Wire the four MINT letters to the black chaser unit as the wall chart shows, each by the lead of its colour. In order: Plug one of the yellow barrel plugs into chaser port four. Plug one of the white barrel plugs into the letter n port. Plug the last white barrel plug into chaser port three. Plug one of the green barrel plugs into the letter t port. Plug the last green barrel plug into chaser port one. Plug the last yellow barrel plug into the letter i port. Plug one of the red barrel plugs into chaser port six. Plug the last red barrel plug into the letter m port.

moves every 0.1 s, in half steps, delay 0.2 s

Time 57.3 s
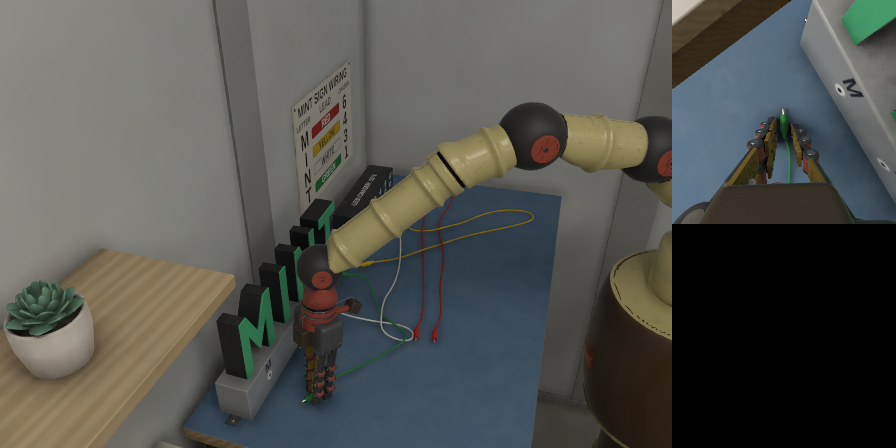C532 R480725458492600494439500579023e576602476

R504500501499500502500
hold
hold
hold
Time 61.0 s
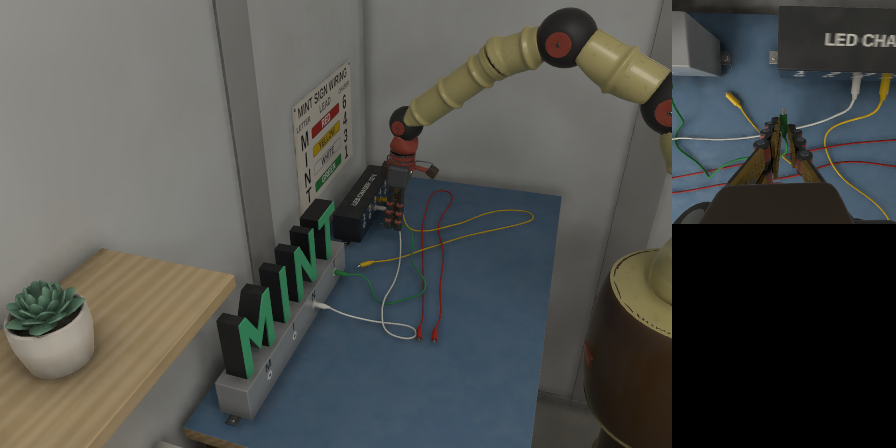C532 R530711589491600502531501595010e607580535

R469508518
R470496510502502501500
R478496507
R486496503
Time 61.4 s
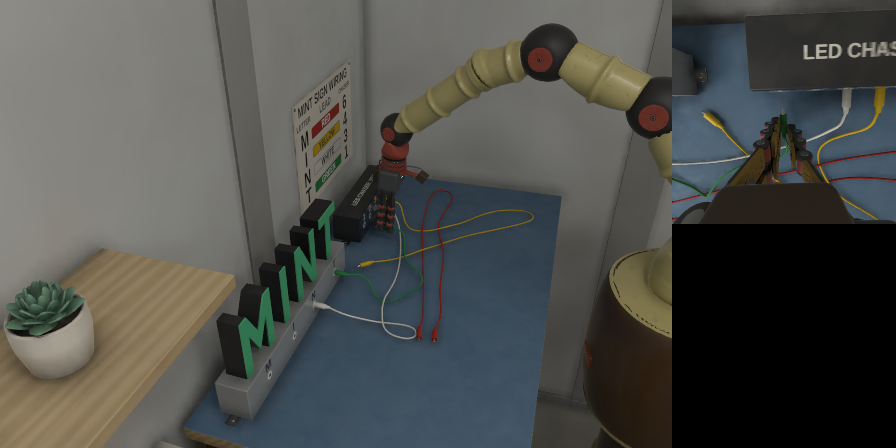C532 R524717596491600503536500593010e602588541

R491496501
hold
R501496498
hold
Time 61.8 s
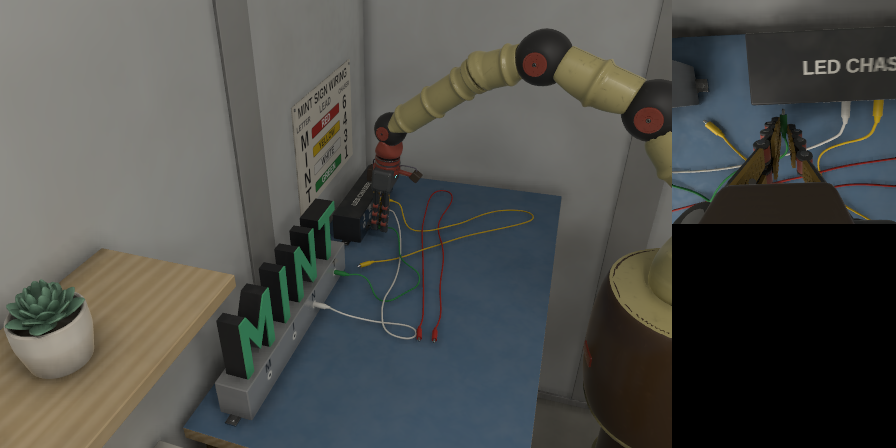C532 R521717597491600503536500593010e600591542

R501496498
hold
hold
hold
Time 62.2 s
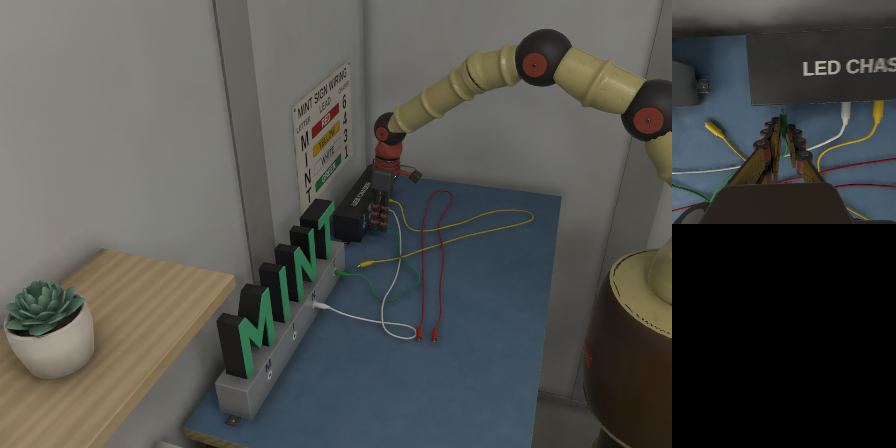C532 R521717597491600503536500593010e600591542

hold
R501496496
R502496494
Re489498502
hold
R501496496
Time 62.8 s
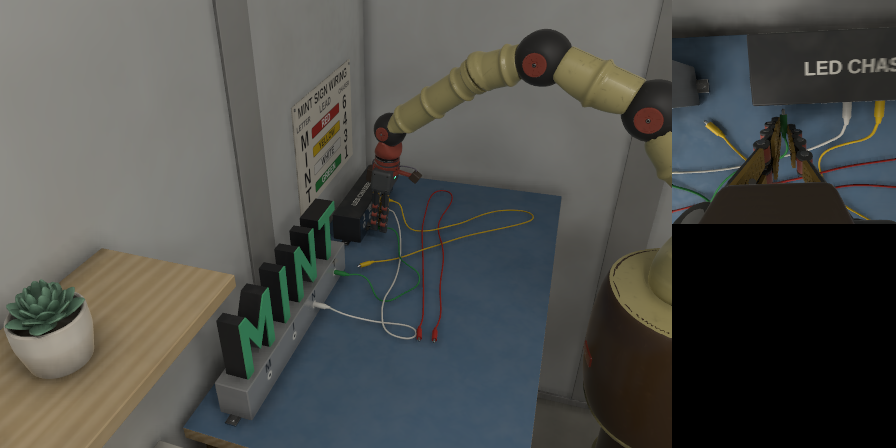C532 R521717596491600503536500593010e600591542

hold
hold
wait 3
R497494501
R492492503
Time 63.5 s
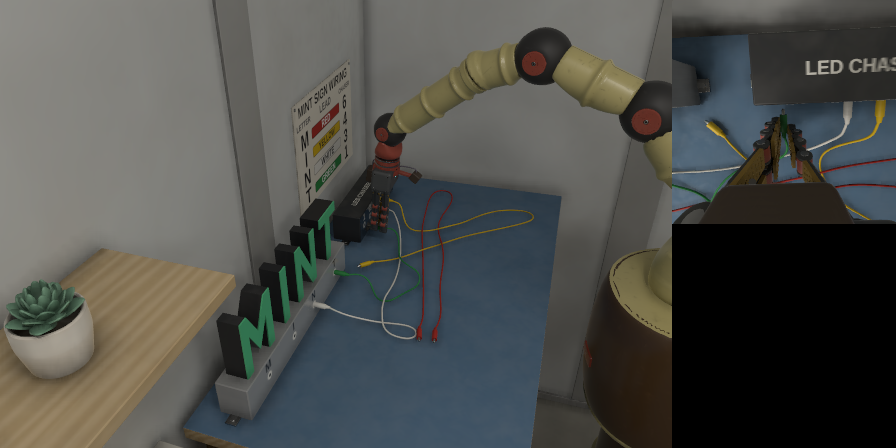C532 R521717596491600503536500593010e599590542

R491492501502500501500
R494494500
R496496500
R493496502
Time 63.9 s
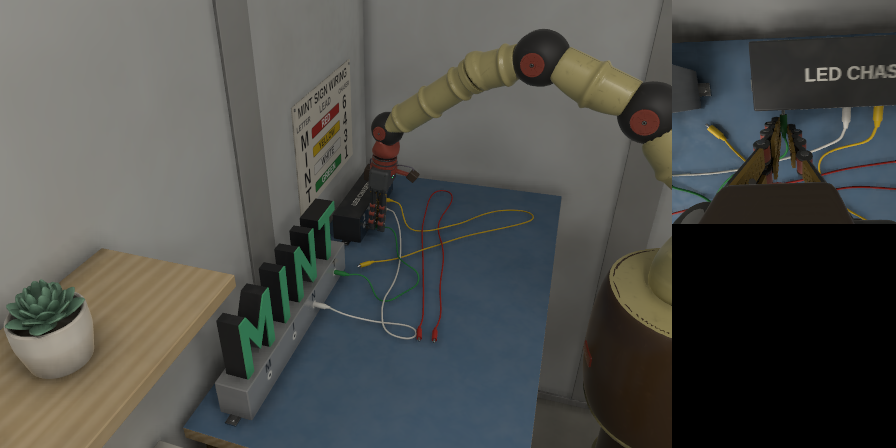C532 R519717597491599504536500593010e599591542

R490494503501500503500
R488494504
R485494505502500505500
R483494506
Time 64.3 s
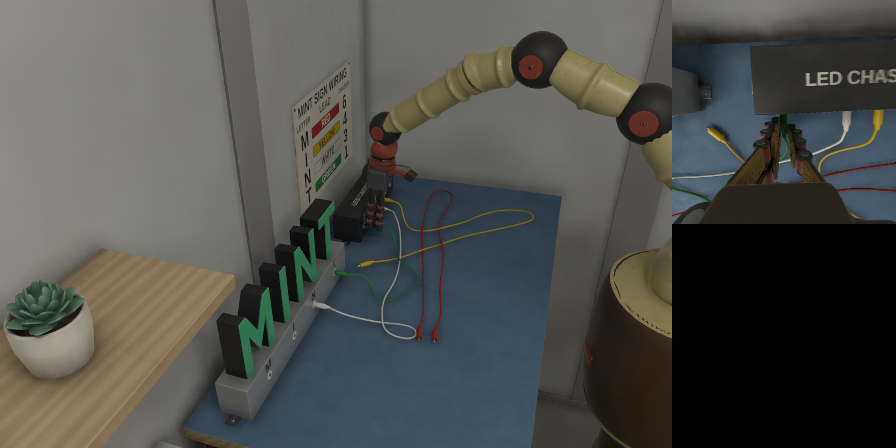C532 R518717597491600504536500593010e598592542

R482494508502500505500
R483494506
hold
hold
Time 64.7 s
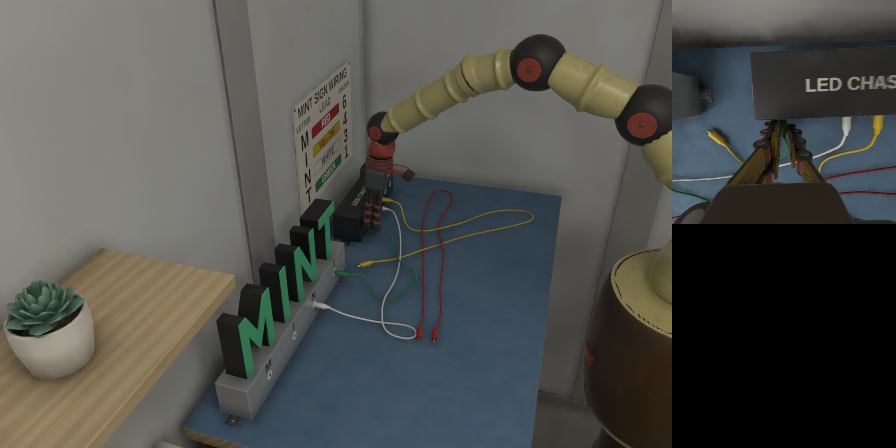C532 R517717598491599503536500593010e597594543

R492494503
R497494501501500503500
R501494498502500501500
R503494497
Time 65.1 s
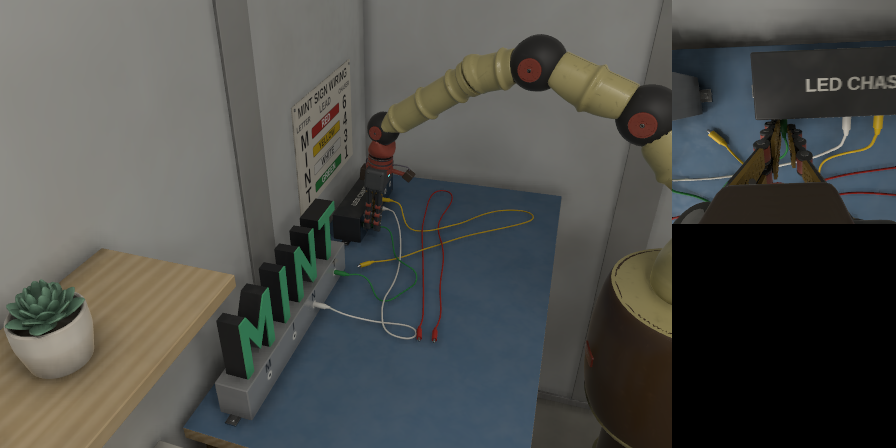C532 R517717598490599504536500593010e597594543

R505494498
hold
R505494498500500500500
hold
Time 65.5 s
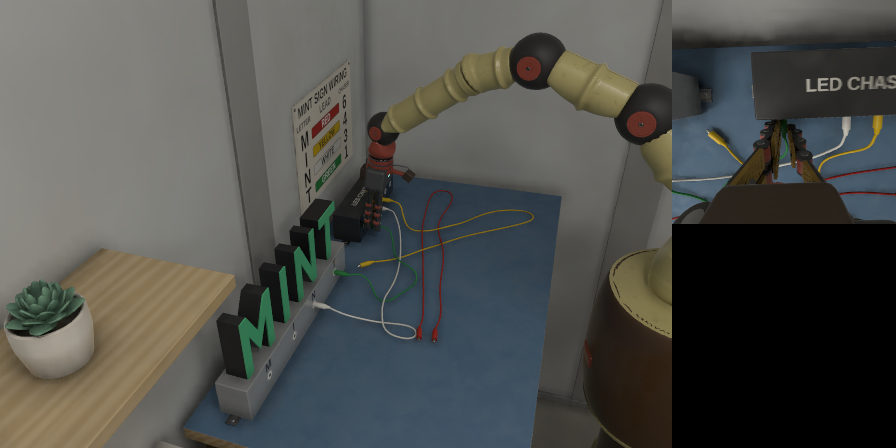C532 R517717598490599504536500593010e597592542

hold
R503494497500500500515
hold
hold
hold
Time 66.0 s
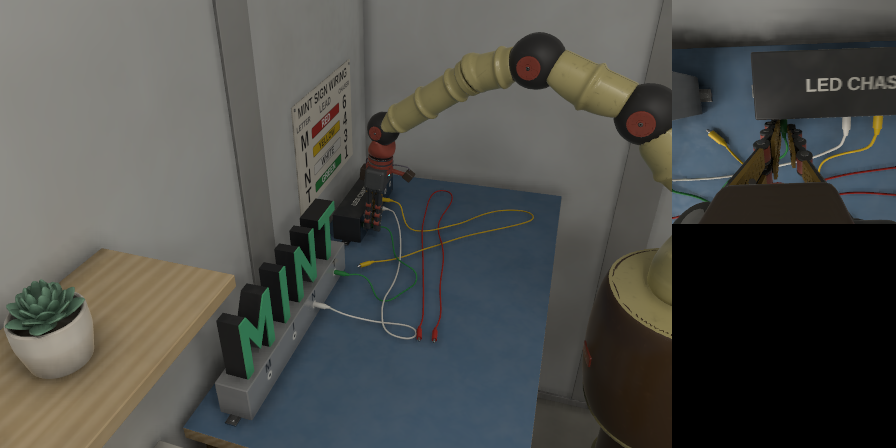C532 R517717598491599504535500594010e597592542

hold
hold
hold
hold
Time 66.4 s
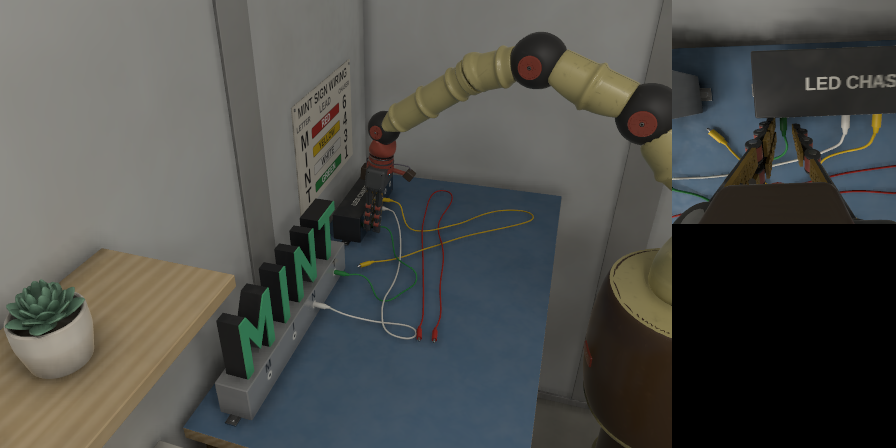C532 R517716598491599504535500593025e597592542

hold
R511480494
R517462489
R524450481500492500500
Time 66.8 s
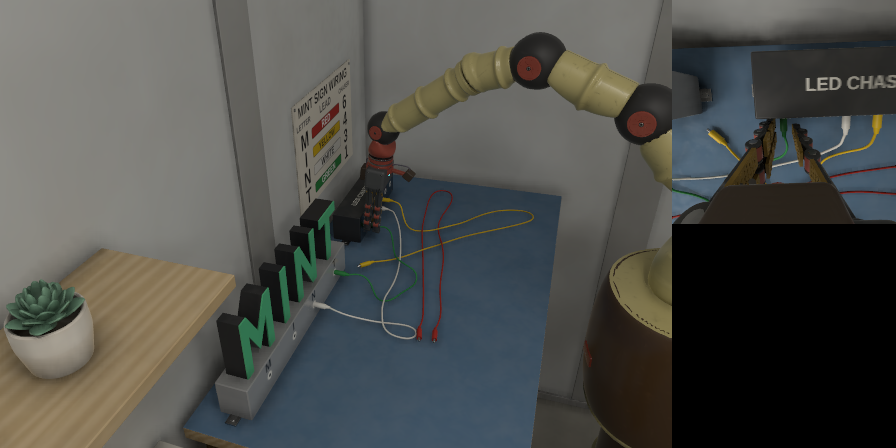C532 R517716598491599504535500593025e597592542

R532450472500482500510
R533460464500474500500
R528474460500468500500
R514492454500464500500
